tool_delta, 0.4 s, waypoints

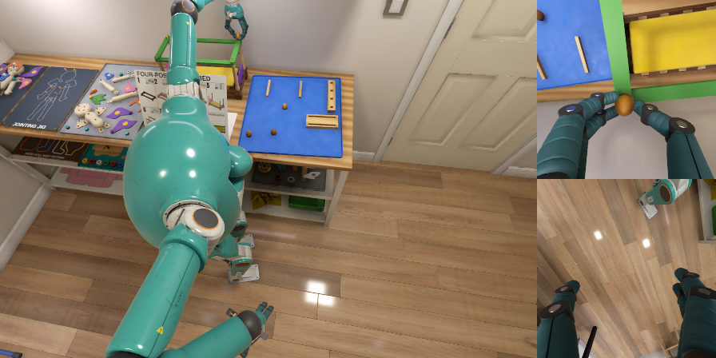R -90 960 29, 1 100 1, 49 -1 87, 126, tips 0 -75 146, 12 74 147, -12 74 147. L -191 777 1265, 1 100 -1, -95 1 31, 16, tips 0 16 144, 12 -18 146, -12 -16 146. Base. Camera 1024, -5 86 51, 100 5 0

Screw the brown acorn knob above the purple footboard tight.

R500500500500500498500i500500500m500500500 L497500500499500605485t500483493i500515495m500514495 B500500500
